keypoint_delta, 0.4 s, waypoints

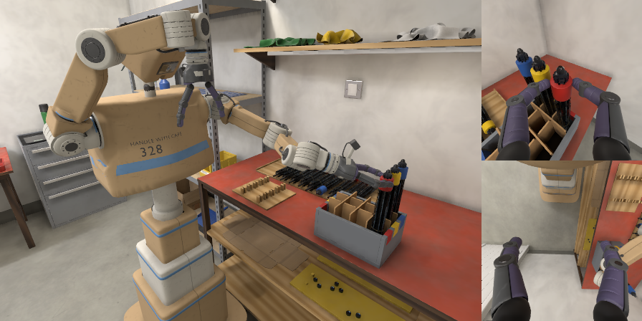R -119 179 770, 0 100 0, 74 0 67, 126, tips 0 -74 146, 0 74 147. L 403 364 689, 94 29 -15, -16 0 -99, 33, tips 0 24 145, 0 -26 146. Base. Camera 1447, -1 39 92, 100 4 0

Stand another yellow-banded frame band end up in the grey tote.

R499500500 L500498500498500495500500504t500503500i500499500
